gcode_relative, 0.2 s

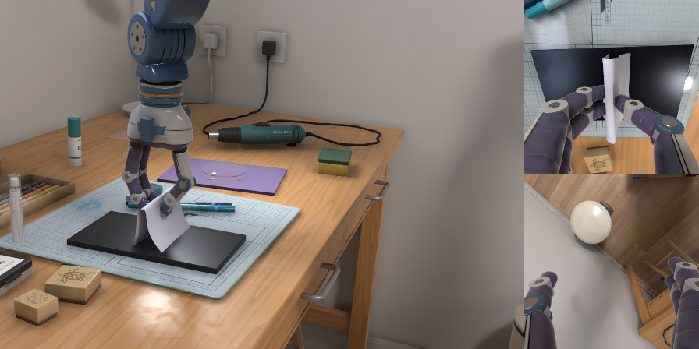R 626 -421 191, 1 1 -100, -1 100 1, 126, tips 0 -75 146, 12 74 147, -12 74 147. L 501 519 67, 0 0 -100, -73 -68 0, 6, tips 0 11 145, 12 -12 147, -12 -11 147. Camera -349 775 403, 85 -42 -31, -42 -90 6

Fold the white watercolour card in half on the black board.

T2 G91 G1 X0.1 Y0.8 Z2.9 A0.0 B0.0 C0.0 S0.0
T2 M100 (thumb) 0.0 -2.6 -2.3
T2 M100 (index) 0.0 2.4 -1.1
T2 M100 (middle) 0.0 2.4 -1.1
